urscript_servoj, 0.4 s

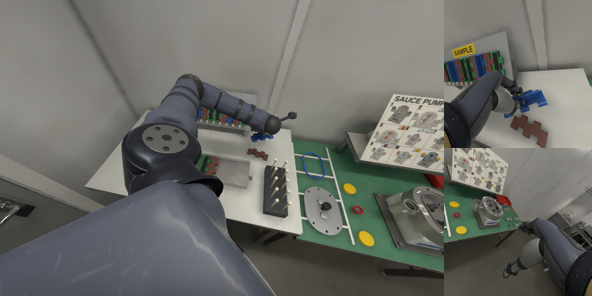R joints 62 95 -66 130 -130 47 -127, 478 -377 302, 26 0 -97, 97 -1 26, 96, tips 15 -12 123, 21 106 124, 4 106 125, -13 107 122, -28 104 102. L joints 67 63 -93 104 32 -84 136, 534 426 121, 28 1 -96, -20 -98 -6, 1, tips 15 -38 124, 24 -53 126, 6 -55 125, -10 -42 56, -22 -42 51. Torso joints 835. Base. Head 60 52. Camera 88 65 679, 31 53 -79, 87 -50 0
servoj([1.0791, 1.6615, -1.1477, 2.2746, -2.2676, 0.8163, -2.2081]) # right
rq_move(0) # right
set_thumb([0.015, -0.012, 0.123]) # right
set_index([0.021, 0.106, 0.124]) # right
set_middle([0.004, 0.106, 0.125]) # right
set_ring([-0.013, 0.107, 0.122]) # right
set_little([-0.028, 0.104, 0.102]) # right
servoj([1.1696, 1.1064, -1.6214, 1.8113, 0.5538, -1.4723, 2.3818]) # left
rq_move(252) # left
set_thumb([0.015, -0.038, 0.124]) # left
set_index([0.024, -0.053, 0.126]) # left
set_middle([0.006, -0.055, 0.125]) # left
set_ring([-0.010, -0.042, 0.056]) # left
set_little([-0.022, -0.042, 0.051]) # left
set_torso([0.835])
set_base([0.000, 0.000, 0.0000])
set_head([1.0481, 0.9079])

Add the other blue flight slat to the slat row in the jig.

servoj([1.1469, 1.3786, -1.6538, 2.0308, 0.4401, -1.0490, 2.0426]) # left
rq_move(255) # left
set_thumb([0.017, -0.051, 0.119]) # left
set_index([0.022, -0.046, 0.123]) # left
set_middle([0.006, -0.049, 0.123]) # left
set_ring([-0.011, -0.042, 0.056]) # left
set_base([0.000, 0.000, -0.0005])
